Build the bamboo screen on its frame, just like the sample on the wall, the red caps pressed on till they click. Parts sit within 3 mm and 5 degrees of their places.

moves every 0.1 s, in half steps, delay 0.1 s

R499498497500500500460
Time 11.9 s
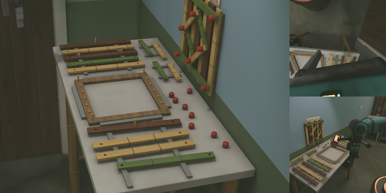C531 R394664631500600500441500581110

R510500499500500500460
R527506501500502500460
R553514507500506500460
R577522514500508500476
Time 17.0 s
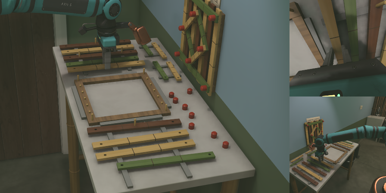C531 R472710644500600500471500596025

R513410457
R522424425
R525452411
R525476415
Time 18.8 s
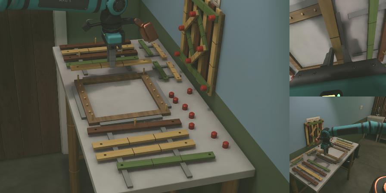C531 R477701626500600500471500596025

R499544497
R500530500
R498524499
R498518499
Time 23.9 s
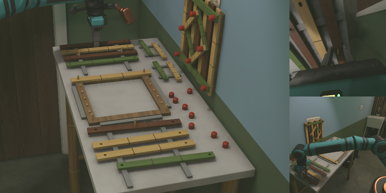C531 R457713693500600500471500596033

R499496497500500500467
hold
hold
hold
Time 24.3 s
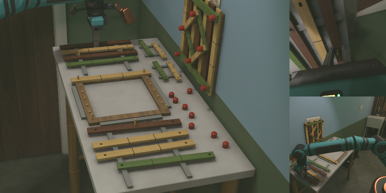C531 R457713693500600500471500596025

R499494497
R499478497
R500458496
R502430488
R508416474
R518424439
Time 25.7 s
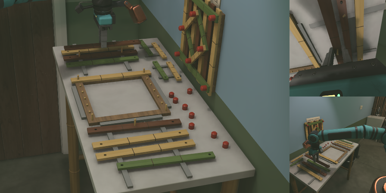C531 R468697657500600501471500596025

R539498366
R541500367
R540504369
R536510385
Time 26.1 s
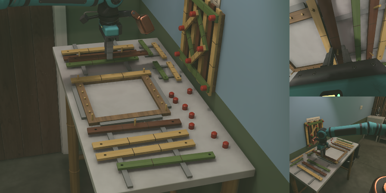C531 R475697634500600501471499596025

R527516407
R516520440
R508520465
hold
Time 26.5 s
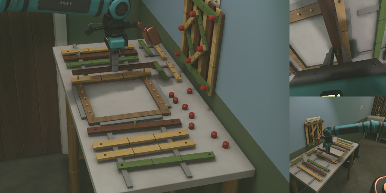C531 R480700617500600501471499596025

R500506496
hold
R498498499
hold
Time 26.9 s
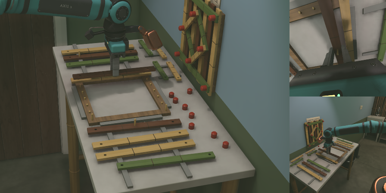C531 R481702615500600500471500596025

hold
hold
R497498501
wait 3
R497510501
R497524501
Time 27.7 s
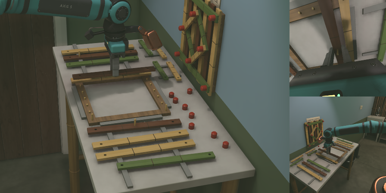C531 R481702615500600500471500596025

R497534501
R498534499
R498526499
R498520499
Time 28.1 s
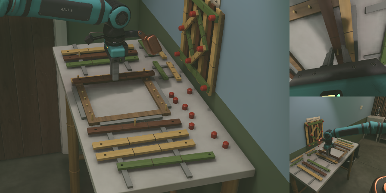C531 R480707616500600500471500596025

R498514499
R498512499
R498508499
hold
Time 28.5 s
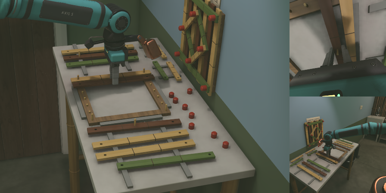C531 R480711616500600500471500596025

hold
hold
hold
R498496499500500500510
R498496499500500500508
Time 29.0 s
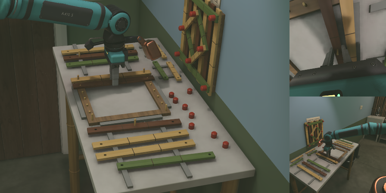C531 R480712616500600500471500596025

hold
hold
R498488499
R498472499
R497448505
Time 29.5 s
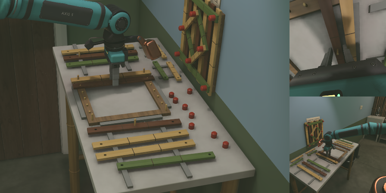C531 R480711616500600500471500596033

R493426517
R486424545
R473442579
R466468609
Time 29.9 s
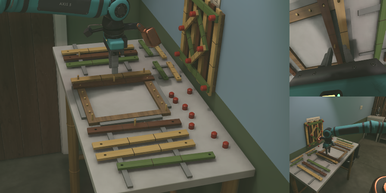C531 R479700620500600500471500596033

R459486624
R459492629
R458496630
R459498629
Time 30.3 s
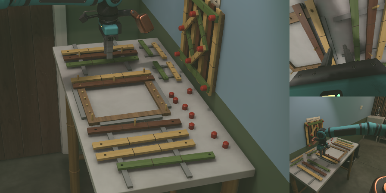C531 R473697641500600500471500596033

R459500629
R458500626
R457502628
R461506618
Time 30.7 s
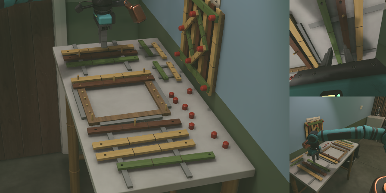C531 R466697663500600500471501596033

R467514599
R477520570
R486522540
R494516519
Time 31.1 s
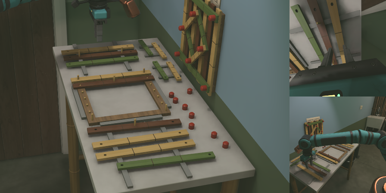C531 R461700680500600500471501596033

hold
hold
hold
hold
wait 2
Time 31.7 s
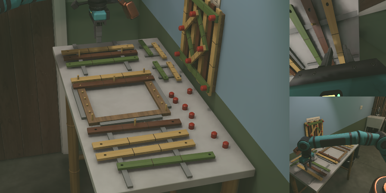C531 R460702682500600500471500596033

R500496496
hold
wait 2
R501512498
R501528498
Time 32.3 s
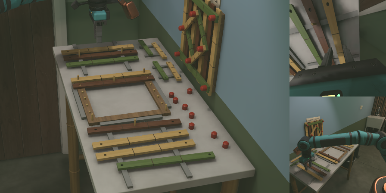C531 R461702682500600500471500596033

R501542498
R499544497
R499538497
R499530497
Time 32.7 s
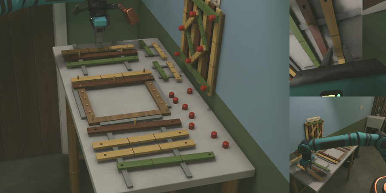C531 R461709682500600500471500596033

R499518497
hold
hold
hold
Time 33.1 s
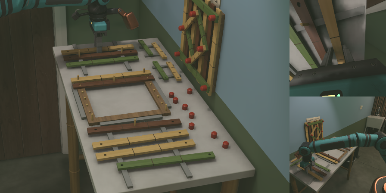C531 R461713682500600500471500596033

R499496497500500500467
hold
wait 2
R501494498
R501480498
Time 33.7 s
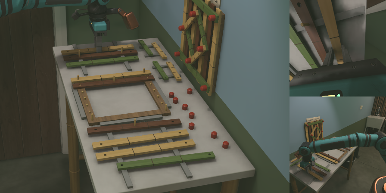C531 R461713681500600500471500596025

R500458496
R501432489
R505414475
R517424441
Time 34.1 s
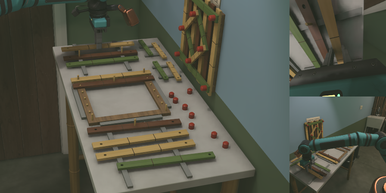C531 R461708681500600500471500596025

R530446407
R538470381
R538486372
R538494368
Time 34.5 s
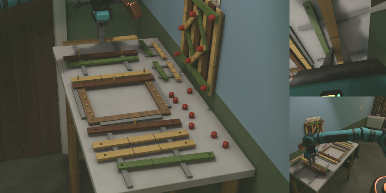C531 R465698668500600500471500596025

R538496368
R538496368
R538496368
R541498367
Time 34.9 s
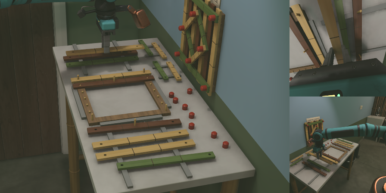C531 R471697646500600500471500596025

R540498369
R540498369
R538502372
R532510387
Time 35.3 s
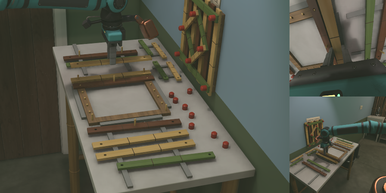C531 R478697624500600500471500596025

R525518408
R516522443
R509520468
R502512488
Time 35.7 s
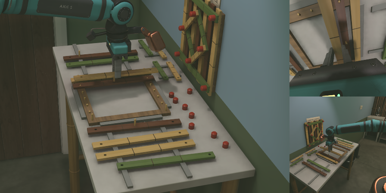C531 R483700607500600500471500596025

hold
hold
hold
hold
hold
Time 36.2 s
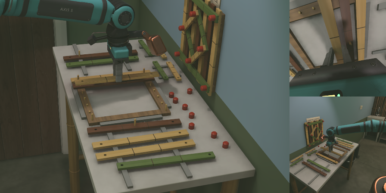C531 R484702605500600500471500596025

hold
R497498501
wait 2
R497512501
R497526501
R497536501
R497532501
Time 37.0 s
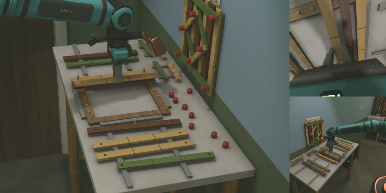C531 R483704606500600500471500596025

R498526499
R498520499
R498516499
R498512499
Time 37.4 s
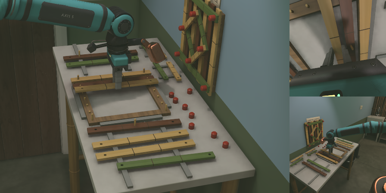C531 R483710606500600500471500596025

R498508499
hold
hold
hold
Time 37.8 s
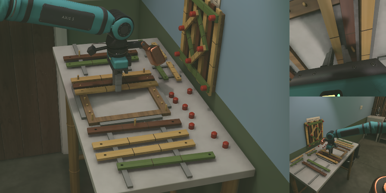C531 R483712606500600500471500596025

R498496499500500500510
R498496499500500500508
hold
hold
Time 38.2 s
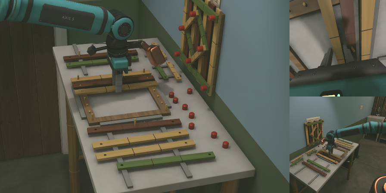C531 R483712606500600500471500596033

R498496499
R498480499
R499460502
R496436511
R490422526
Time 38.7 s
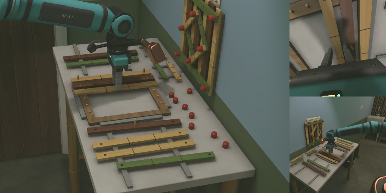C531 R483708606500600500471500596033

R481432558
R470450589
R463476614
R459490624
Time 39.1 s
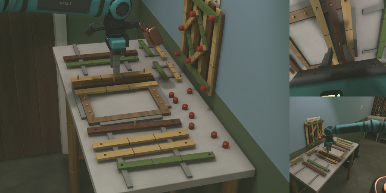C531 R480698616500600500471500596033

R458496626
R461498625
R459498624
R459498624
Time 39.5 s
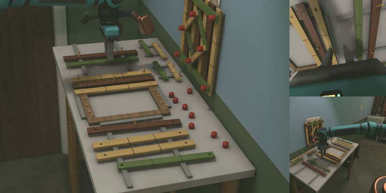C531 R474697638500600499471501596033

R459500624
R460504622
R466512605
R473518584
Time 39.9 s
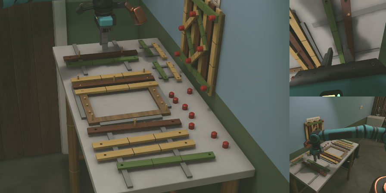C531 R467698660500600499471501596033

R481522554
R490520529
R496512511
hold
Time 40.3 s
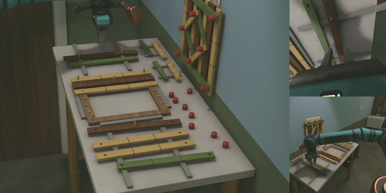C531 R464702669500600499471501596033

R499498497
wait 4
R500496496
hold
hold
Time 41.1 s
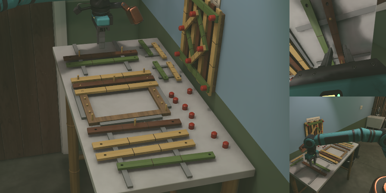C531 R464702669500600500471500596033

hold
R499512497
R499526497
R499542497
R499544497
